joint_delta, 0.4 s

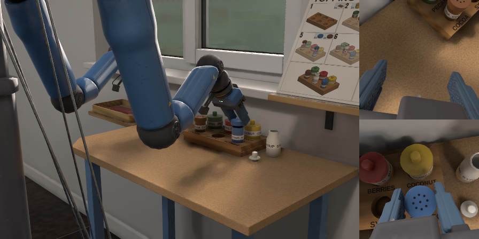R joints -20 16 100 -12 -79 18, 627 -67 111, 61 0 -79, 0 -100 0, 44. L joints 23 19 97 38 -103 -64, 580 279 122, 36 -50 -79, -82 -58 0, 88. Torso joints 620. Base. Camera -406 -889 447, 66 70 -25, 73 -69 -1

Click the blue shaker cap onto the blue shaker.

R500496491500513502490 B500500500
